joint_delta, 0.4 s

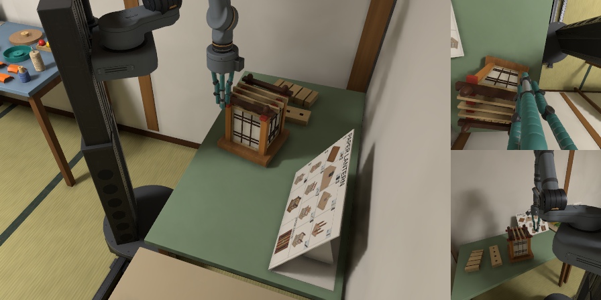R joints -24 79 31 136 -6 15 19, 354 -157 271, 0 -1 -100, -97 -25 0, 21. Torso joints 919. Base. Camera 115 -1142 999, 18 70 -69, 97 -24 0

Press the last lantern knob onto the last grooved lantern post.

R432437483488509538604479
